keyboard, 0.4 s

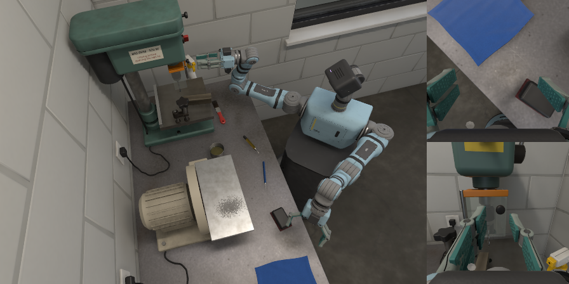R -114 796 948, -99 -5 -11, -11 0 99, 38. L 272 1072 253, -26 87 -42, -85 0 53, 120. Camera 1178, -6 84 54, 100 7 0

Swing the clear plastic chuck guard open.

R> a1 w2
